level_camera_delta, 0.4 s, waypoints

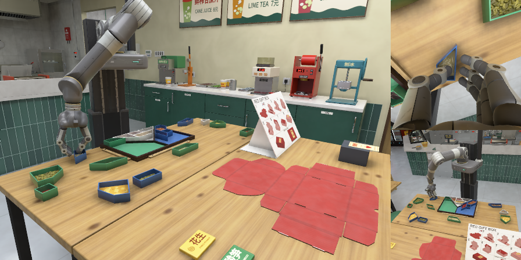R -522 395 1017, -8 100 -4, -88 -9 -46, 16, tips 0 -21 176, 30 19 178, 0 18 178, -30 18 178. Base. Camera 448, 1 28 96, 100 -2 0

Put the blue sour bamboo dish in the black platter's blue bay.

R500512499500500500501t500500500i500500500m500501500r500501500 B500500500
